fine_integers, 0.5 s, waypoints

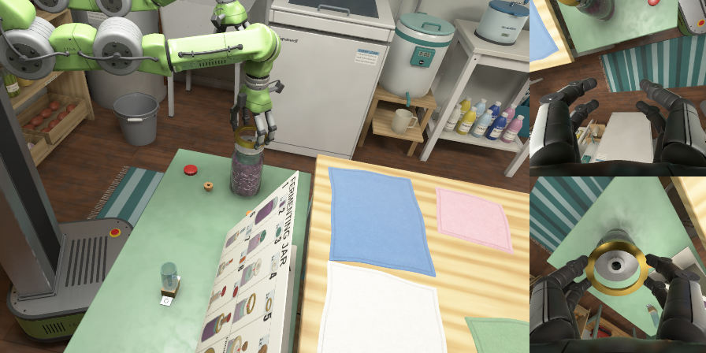R 618 -227 210, 0 0 -100, 43 -90 0, 77, tips 19 -47 147, 18 45 147, -18 45 146, -18 -47 146. L 616 9 329, 22 -12 -97, -76 60 -24, 60, tips 18 38 147, 18 -37 146, -18 -37 146, -18 37 146. Base. Camera 384 -1029 802, 25 70 -66, 96 -25 11
61794,-22687,20967,30623,6974,7,7672,1878,-4747,14658,1842,4524,14665,-1842,4541,14645,-1842,-4748,14640,61646,864,32933,-13051,26792,-3027,5960,1842,3832,14704,1842,-3729,14613,-1842,-3728,14613,-1842,3731,14614,0,0,0

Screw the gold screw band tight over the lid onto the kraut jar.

61665,-22706,20847,30621,6948,21,6177,1844,-3086,14545,1842,1977,14357,-1842,2048,14344,-1842,-2039,14343,61664,882,32924,-13057,26796,-3028,6027,1842,3831,14708,1842,-3762,14617,-1842,-3762,14617,-1842,3762,14617,-11,-2,0
